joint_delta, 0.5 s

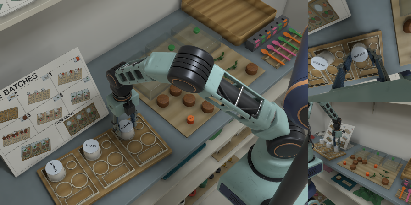R joints -45 46 -31 98 30 45 5, 506 199 70, -1 -1 -100, -9 -100 1, 57. Torso joints 421. Base. Camera -168 673 1251, 46 -42 -79, -67 -74 0

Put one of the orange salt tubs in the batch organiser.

R500502501500500499500511
